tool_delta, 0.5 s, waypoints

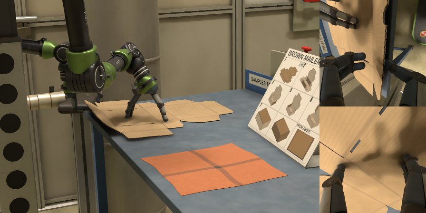R -67 517 1898, -1 100 1, -91 -1 41, 126, tips 0 -75 146, 12 76 146, -12 75 146. L -265 492 1979, 66 74 12, -73 67 -13, 29, tips 0 24 130, 12 -22 130, -12 -23 131. Base. Camera 536, -1 25 97, 100 4 0

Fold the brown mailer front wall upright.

R504500506503502499493t500499500i500490504m500493502 L494475499500507508485t500494497i500500500m500500500 B500500500
